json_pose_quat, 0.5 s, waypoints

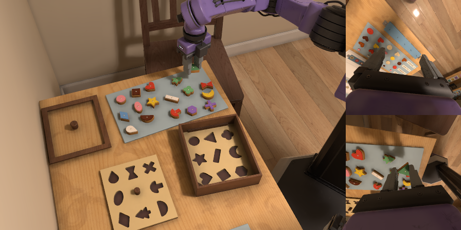R 223 -577 872, 0 0 -100, -96 29 0, 32. L 581 4 1028, 0 0 -100, 0 100 0, 94. Base. Camera 921 -141 1694, -49 -36 -80, -59 80 0
{"right": {"position": [0.223, -0.577, 0.872], "rotation": [0.001, -0.597, 0.802, -0.001], "gripper": 0.032}, "left": {"position": [0.581, 0.004, 1.028], "rotation": [0.001, 0.000, 1.000, 0.000], "gripper": 0.094}, "base": [0.000, 0.000, 0.000]}

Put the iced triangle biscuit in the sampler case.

{"right": {"position": [0.322, -0.470, 0.896], "rotation": [0.001, -0.491, 0.871, 0.001], "gripper": 0.027}, "left": {"position": [0.581, 0.005, 1.028]}}
